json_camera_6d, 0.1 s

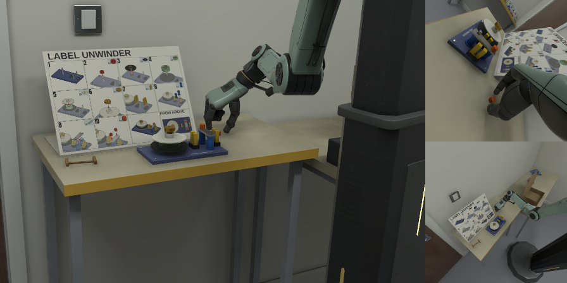R 20 -41 1750, -12 82 56, -95 6 -30, 16, tips 20 31 149, 20 81 150, 8 52 89, -14 49 80. Base. Camera 1372, 4 -95 -31
{"arm": {"position": [0.020, -0.041, 1.750], "rotation": [0.279, 0.567, -0.775, -0.953, 0.064, -0.296], "gripper": 0.016, "thumb": [0.020, 0.031, 0.149], "index": [0.020, 0.081, 0.150], "middle": [0.008, 0.052, 0.089], "ring": [-0.014, 0.049, 0.080]}, "base": [0.000, 0.000, 0.000]}

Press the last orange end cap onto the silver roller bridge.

{"arm": {"position": [0.020, -0.037, 1.750], "rotation": [0.278, 0.567, -0.775, -0.953, 0.063, -0.295], "gripper": 0.016, "thumb": [0.019, 0.031, 0.149], "index": [0.020, 0.082, 0.150], "middle": [0.008, 0.052, 0.089], "ring": [-0.014, 0.049, 0.080]}, "base": [0.000, 0.000, 0.000]}
